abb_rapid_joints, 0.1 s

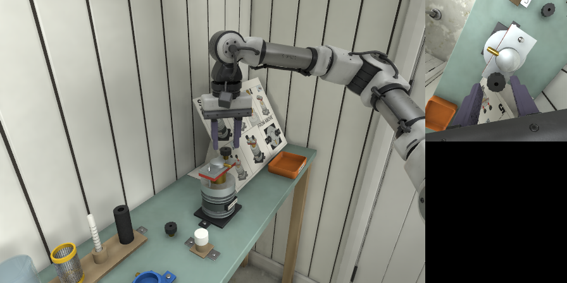R joints 50 110 -73 107 -66 99 -84, 677 64 187, 0 0 -100, 55 84 0, 42. Torso joints 526. Camera 276 469 445, 68 -61 -41, -67 -74 -2
MoveAbsJ [49.5,109.8,-73.1,106.9,-66.1,99.3,-84.4], vmax, fine, tool0;
g_MoveTo 41.7;
Set_torso [525.7];

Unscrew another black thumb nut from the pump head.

MoveAbsJ [50.5,112.8,-75.7,107.3,-64.2,95.9,-62.1], vmax, fine, tool0;
